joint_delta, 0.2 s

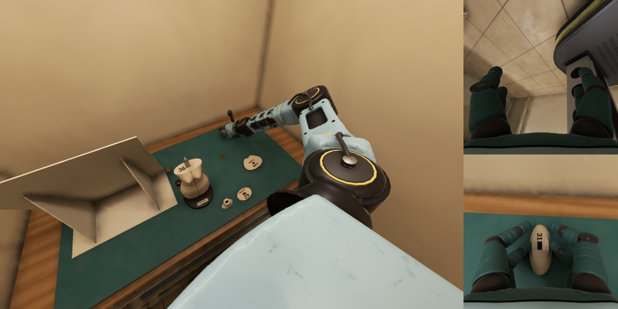R joints 79 66 -124 74 -7 -14 -153, 599 -514 892, 78 -15 -61, -19 -98 0, 27, tips 19 -22 131, 19 21 131, -19 23 132, -19 -23 132. L joints -7 20 -82 24 -86 21 -59, -79 289 505, -42 -12 -90, 62 -76 -19, 112, tips 19 66 131, 19 -66 131, -19 -66 131, -19 66 131. Torso joints 783. Base. Head -46 50. Camera 105 -56 1478, 44 -46 -77, -72 -70 0

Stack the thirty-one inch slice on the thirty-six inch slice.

R510507472463552489505501t500500501i500501500m500498499r500503499 L500502498503498500504500 B500500500
